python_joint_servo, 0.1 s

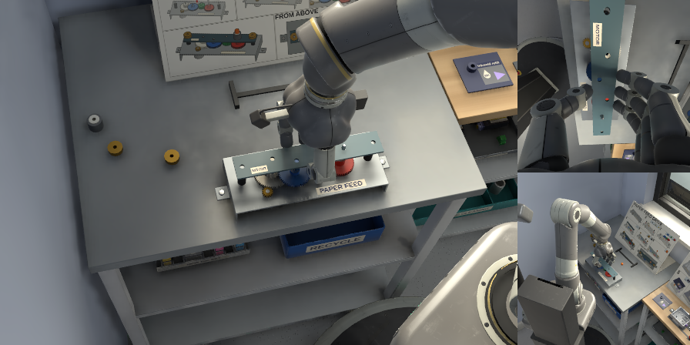R joints -24 15 -28 133 1 36 11, 449 -23 91, 5 -3 -100, 84 -54 6, 36, tips 0 -31 176, 30 28 178, 0 28 178, -30 29 178. Torso joints 682. Base. Camera 144 446 1004, 32 -37 -87, -71 -70 4
arm.servo_j([-0.416, 0.264, -0.488, 2.329, 0.025, 0.624, 0.201])
arm.gripper.move(0.036)
arm.move_thumb(0.000, -0.031, 0.176)
arm.move_index(0.030, 0.028, 0.178)
arm.move_middle(0.000, 0.028, 0.178)
arm.move_ring(-0.030, 0.029, 0.178)
torso.move(0.682)
base.move(0.000, 0.000, 0.000)

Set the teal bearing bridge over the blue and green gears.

arm.servo_j([-0.409, 0.287, -0.479, 2.337, 0.048, 0.584, 0.202])
arm.gripper.move(0.021)
arm.move_thumb(0.000, -0.021, 0.173)
arm.move_index(0.030, 0.022, 0.177)
arm.move_middle(0.000, 0.024, 0.177)
arm.move_ring(-0.030, 0.024, 0.177)
